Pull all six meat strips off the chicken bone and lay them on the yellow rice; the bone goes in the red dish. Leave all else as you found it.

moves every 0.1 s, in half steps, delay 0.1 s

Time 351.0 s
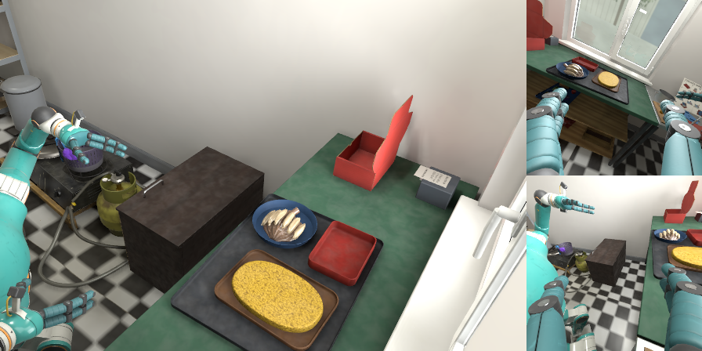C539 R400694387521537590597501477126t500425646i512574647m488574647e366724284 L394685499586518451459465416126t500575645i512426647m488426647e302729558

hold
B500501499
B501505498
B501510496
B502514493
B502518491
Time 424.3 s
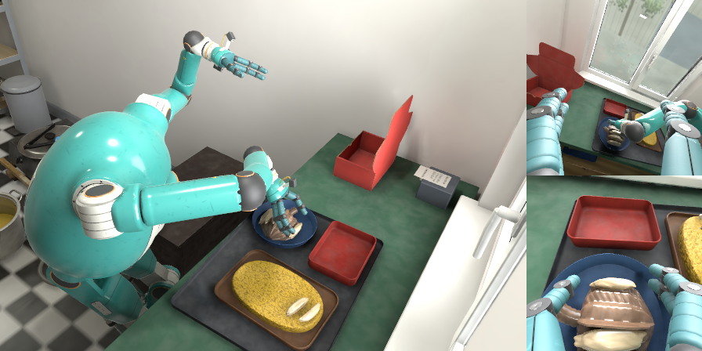C539 R538733486558571460453489412097t500442646i512557647m488557647e498665440 L498645559582517445453465419126t500575645i512426647m488426647e430700621

R502536496t500503500i500498500
R500528500t500499500i500500499
R500514500
Rt500498500i500501500
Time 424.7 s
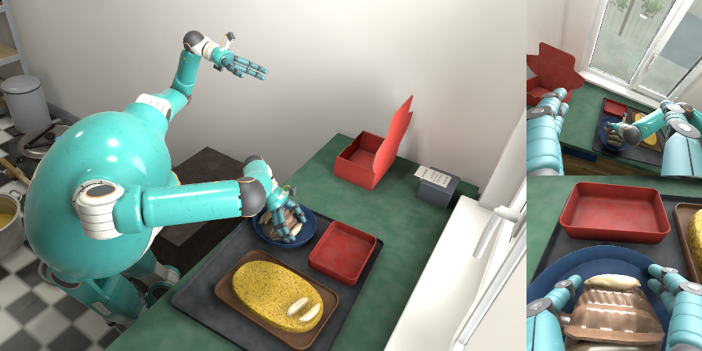C539 R539740486559571461455489412094t500444646i512555646m488556647e499670440 L498645559582517445453465419126t500575645i512426647m488426647e430700621

hold
R500500500t500504500i500494501m500497500
Rt500512500i500488500m500489500
Ri500488500
Rt500509500i500490500m500489500
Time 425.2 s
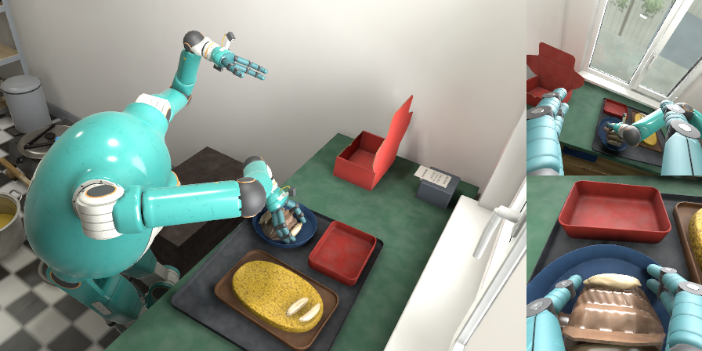C539 R539740486559571461455489412088t500447646i512551647m488553647e499670440 L498645559582517445453465419126t500575645i512426647m488426647e430700621

Rt500493500i500495500m500501500
Rt500495500i500499500m500499500
Rt500498500
Rt500504500i500498500m500495500
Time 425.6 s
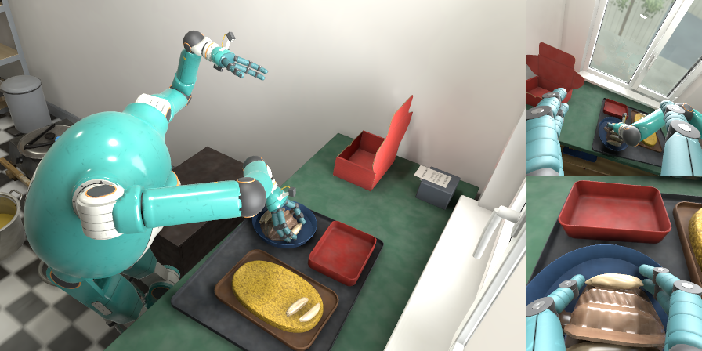C539 R539740486559571461455489412080t500448646i512543647m488548647e499670440 L498645559582517445453465419126t500575645i512426647m488426647e430700621

Ri500497500m500495500
Rt500504500m500495500
Ri500497500m500495500
Rt500503500
R500494500t500503500m500494500
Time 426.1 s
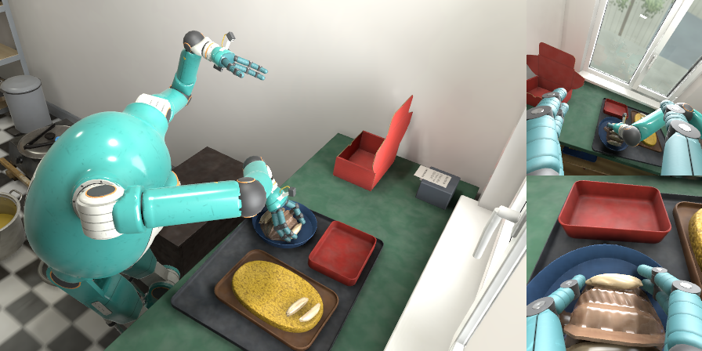C539 R538740486559571461455489412075t500450646i512540647m488546647e499670440 L498645559582517445453465419126t500575645i512426647m488426647e430700621

R500480500t500504500i500498500
R500464500
R500454500
R500448496
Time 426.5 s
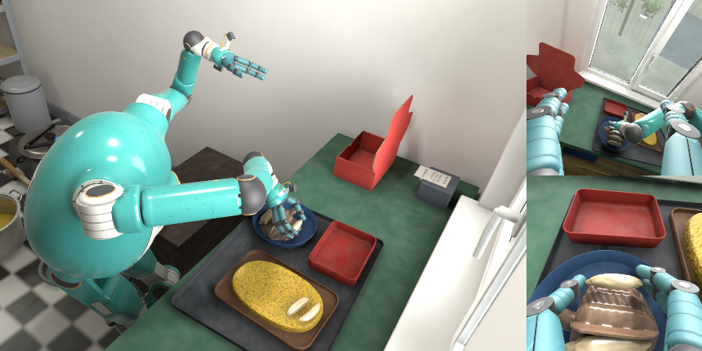C539 R539735486559571461455489412074t500451646i512538647m488546647e499667439 L498645559582517445453465419126t500575645i512426647m488426647e430700621

R498448479500502500500
R494452458500506500500
R491470432502510501500
R489488412502512501500
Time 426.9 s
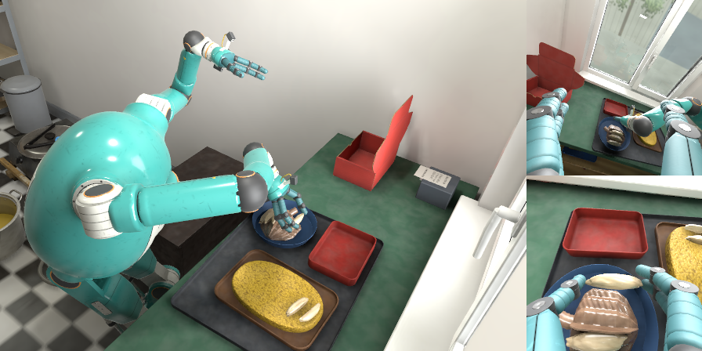C539 R537724479558571460452490413074t500451646i512538647m488546647e499660434 L498645559582517445453465419126t500575645i512426647m488426647e430700621

R488500403501512503500
R487502400501512503500
R487502402501512503500
R486502399501514503500
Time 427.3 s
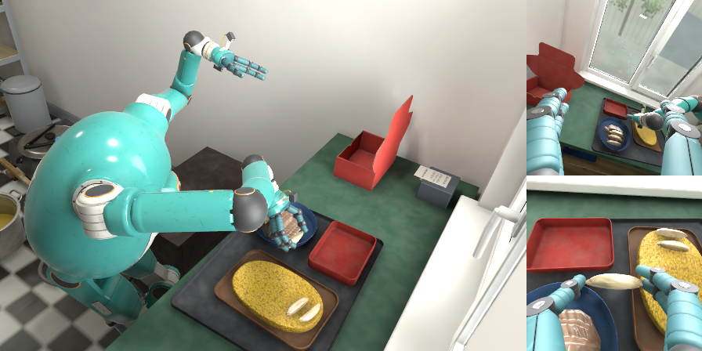C539 R534724458553572456445490417074t500451646i512538647m488546647e498657416 L498645559582517445453465419126t500575645i512426647m488426647e430700621

R487502400502514501500
R487502400502512501500e472488420
R487502400501512503500e467486422
R488504405499512502500
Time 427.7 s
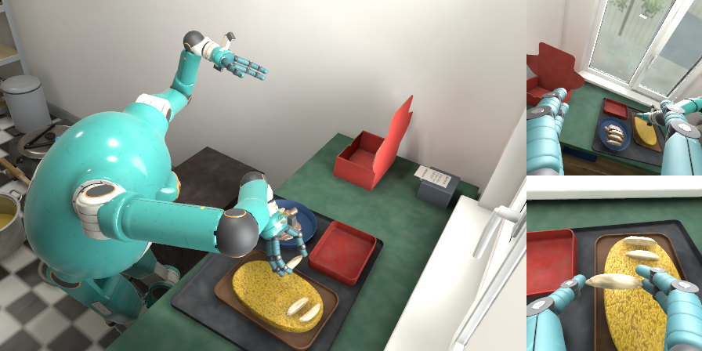C539 R531724433548574452437491423074t500451646i512538647m488546647e492655392 L498645559582517445453465419126t500575645i512426647m488426647e430700621

R489514416500512500500
R491524432502510501500
R495534463
R499542487
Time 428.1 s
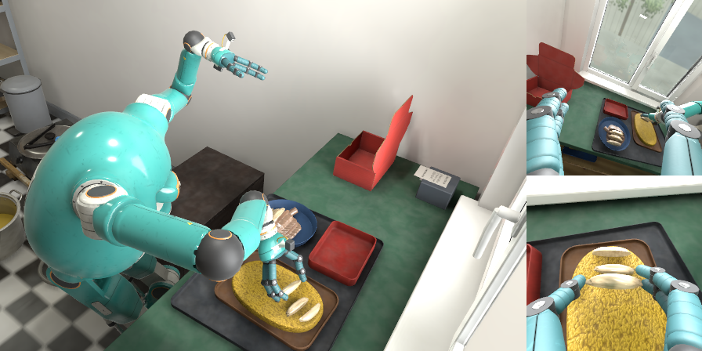C539 R529728419544574450432491427074t500451646i512538647m488546647e486656382 L498645559582517445453465419126t500575645i512426647m488426647e430700621

R501540498
R500532500t500502500m500496500
R499516502t500501500m500499500
Rt500499500i500501500m500501500
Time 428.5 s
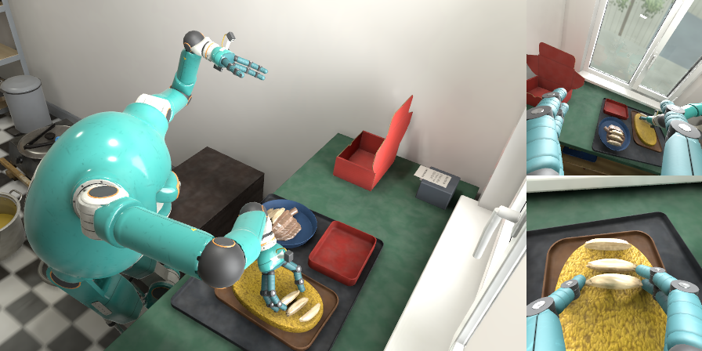C539 R529736418544574449432491427074t500451646i512538647m488546647e487661382 L498645559582517445453465419126t500575645i512426647m488426647e430700621

R500502500t500497500i500503500m500502500
Rt500496500i500505500m500504500
Rt500494500i500508500m500506500
Rt500489500i500516500m500513500
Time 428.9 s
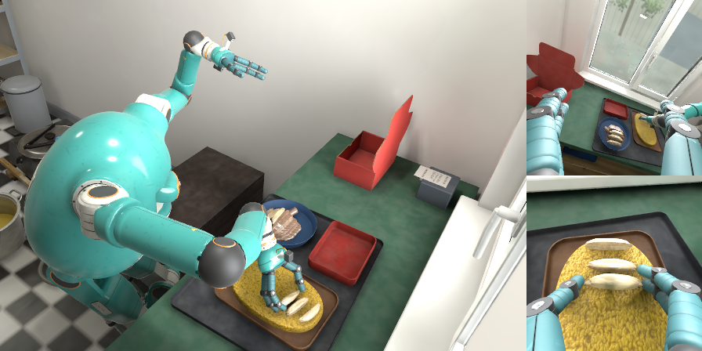C539 R529736418544574449432491427078t500448646i512541647m488547647e487661382 L498645559582517445453465419126t500575645i512426647m488426647e430700621

Rt500489499m500514499
Rt500489499m500507500
Rt500492498m500499499
Rm500497500
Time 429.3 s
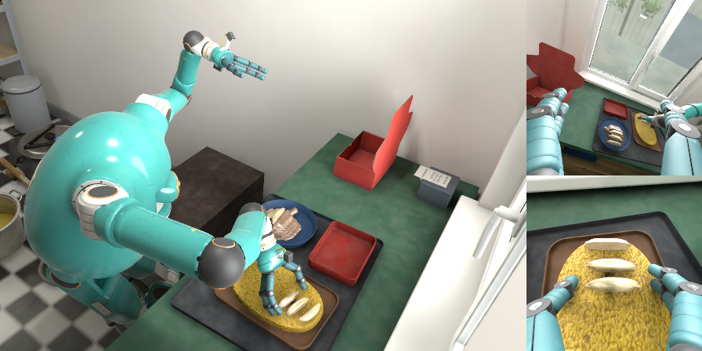C539 R529736418544574450432492427102t500438645i512555647m488559647e487661382 L498645559582517445453465419126t500575645i512426647m488426647e430700621

Rm500497500
hold
hold
R500480500t500499500
R501460503499498502500t500506501i500499500m500498500e494470499
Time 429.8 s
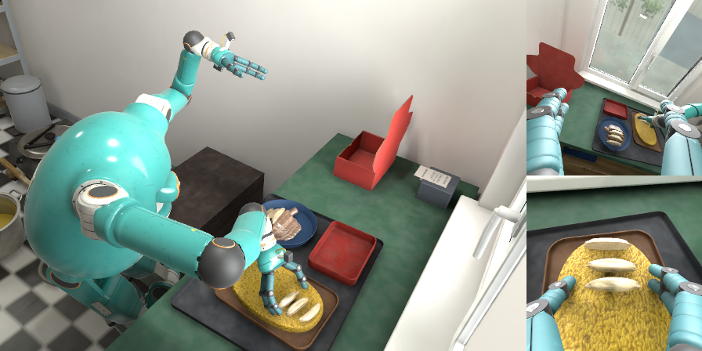C539 R529736418544574450432492427102t500436644i512556647m488556647e487661382 L498645559582517445453465419126t500575645i512426647m488426647e430700621

R500444515499490502500i500498500
R497444527501480503500t500508501m500497500
R495460537500474504500t500506500i500497500m500497500
R494480543500468504500t500504500i500496500m500496500
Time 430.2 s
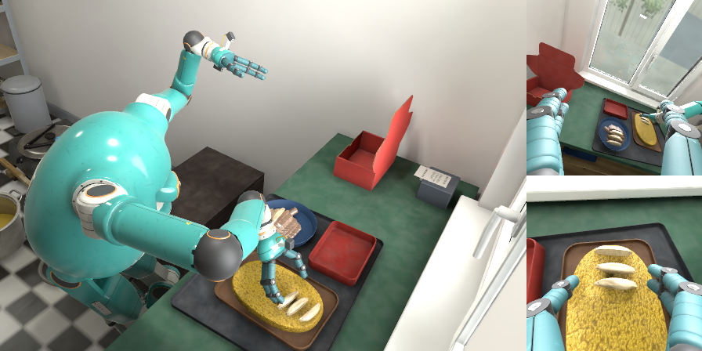C539 R528726421547575453438491422095t500442645i512554647m488555647e485654381 L498645559582517445453465419126t500575645i512426647m488426647e430700621

R493490550502464505500t500503500
R494490548502466505500t500503500i500495500m500495500
R496490549501466507500t500503500i500497500
R495490550501464507500t500504500i500495500m500495500
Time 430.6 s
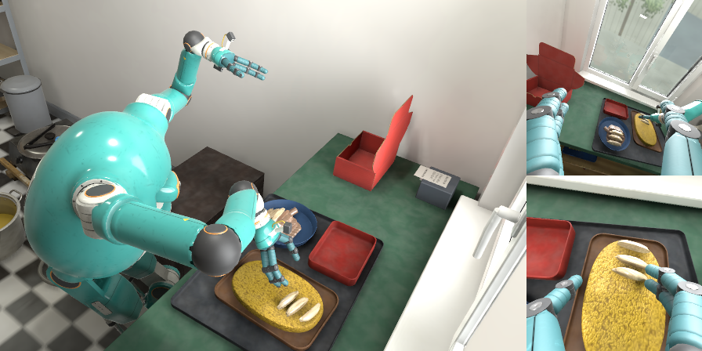C539 R527722432554577467459489409087t500446645i512550647m488551647e485652382 L498645559582517445453465419126t500575645i512426647m488426647e430700621

R494490548502466505500t500504500i500497500e500488504
R495490546502466505500t500504500i500495500m500496500e498486505
R495492546502466505500t500503500i500497500e497486501
R494490548502466505500t500503500i500496500m500496500e498490499
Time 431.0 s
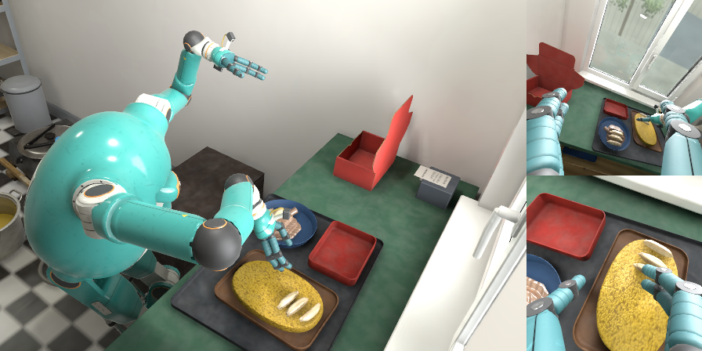C539 R526720443557580482485489402078t500451645i512546647m488546646e485649383 L498645559582517445453465419126t500575645i512426647m488426647e430700621

R494490548502464505500t500503500i500497500
R496492549502464505500t500504500i500495500m500495500
R496490549502466505500t500504500
R496490549502466505500t500505500i500495500m500495500
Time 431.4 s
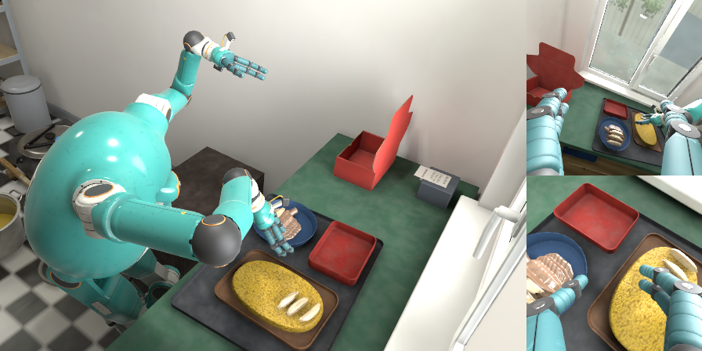C539 R525718454556583498512490401071t500454645i512542647m488542646e485648384 L498645559582517445453465419126t500575645i512426647m488426647e430700621

R496490549504464506500t500505500
R496490549504464506500t500505500i500496500m500495500
R497492547502466505500t500505500i500497500m500497500e503492512
R497490547502466505500t500502500
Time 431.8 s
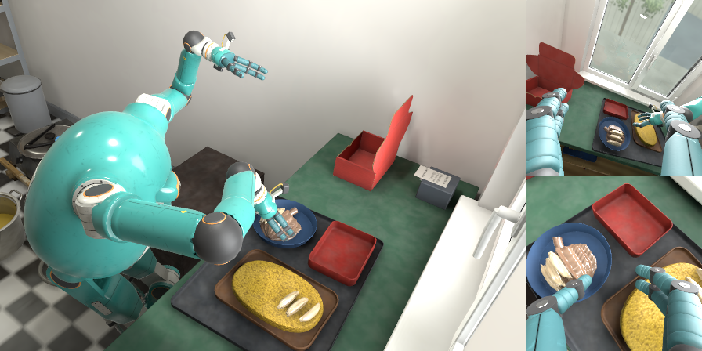C539 R524716465551585514538492408061t500460645i512537647m488537647e486647385 L498645559582517445453465419126t500575645i512426647m488426647e430700621

R496490549502466505500t500503500i500497500m500497500
R496490549502466505500t500505500i500495500m500495500
R496492549501464507500
R497492547502466505500t500505500i500495500m500495500
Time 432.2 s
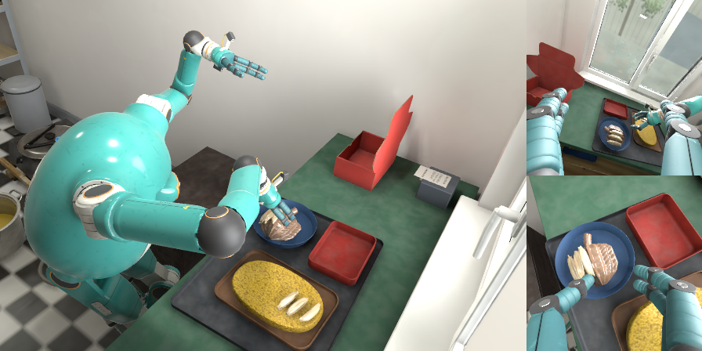C539 R523714477540587528563496423051t500465645i512533647m488533647e488647390 L498645559582517445453465419126t500575645i512426647m488426647e430700621

R498494545502468505500t500501500i500499500m500499500
R497500540502470505500t500503499i500497499m500497499
R497516527501478503500t500503500i500498500m500498500
R498530514502488501500i500497500m500498500
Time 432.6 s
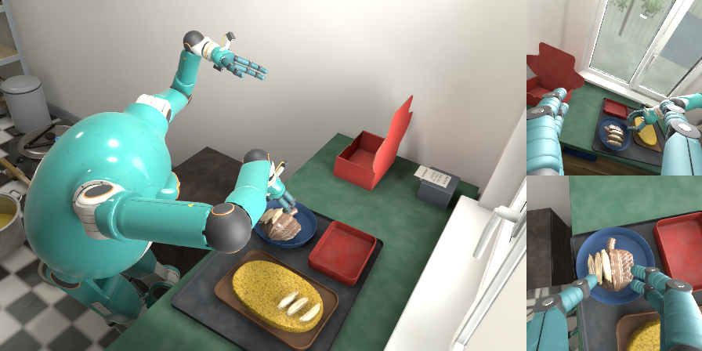C539 R522714486529588537579499438046t500468645i512530647m488530646e490648393 L498645559582517445453465419126t500575645i512426647m488426647e430700621

R498534505t500502500m500498500e506512507
R498532499m500499500e503506503
R498518499500500500500i500501500e502506501
R498508499i500501500e502506501
